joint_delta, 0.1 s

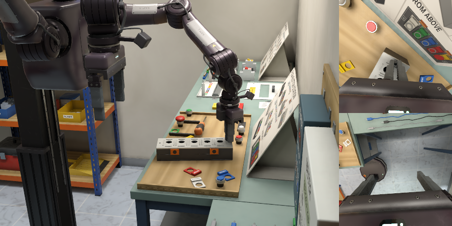R joints 3 138 -7 102 -74 46 104, 380 -483 403, 0 0 -100, 0 -100 0, 110. L joints 94 10 -127 65 -58 18 5, 575 103 77, 0 0 -100, 60 -80 0, 8. Torso joints 832. Base. Camera 725 -1306 711, -24 91 -35, 97 24 -4

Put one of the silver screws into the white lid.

R499500500500500500500500 L501495493497505504243493 B500500500
